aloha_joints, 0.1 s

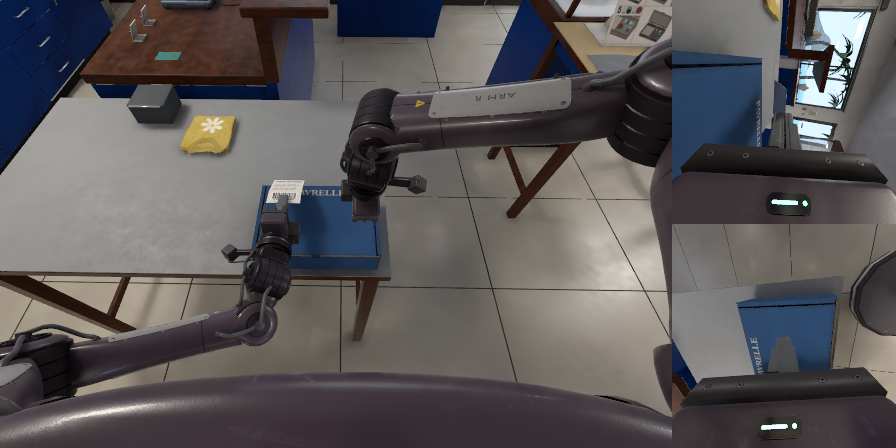R joints 96 19 -114 95 -64 -12 76, 522 -55 164, 28 -1 -96, -96 1 -28, 0. L joints 23 36 -80 99 62 -31 -58, 549 118 150, 98 -2 -20, 20 -1 98, 0. Torso joints 842. Base. Head 0 57. Camera 126 1 719, 54 0 -84, 0 -100 0
[0.393, 0.623, -1.396, 1.725, 1.081, -0.537, -1.011, 0.00, 1.677, 0.338, -1.982, 1.658, -1.119, -0.215, 1.323, 0.00, 0.842, 0.000, 0.000, 0.000, -0.001, 1.000]

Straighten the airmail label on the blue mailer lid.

[0.365, 0.536, -1.418, 1.713, 1.156, -0.537, -1.102, 0.00, 1.656, 0.273, -1.974, 1.518, -1.105, -0.173, 1.259, 0.00, 0.842, 0.000, 0.000, 0.000, -0.002, 1.000]
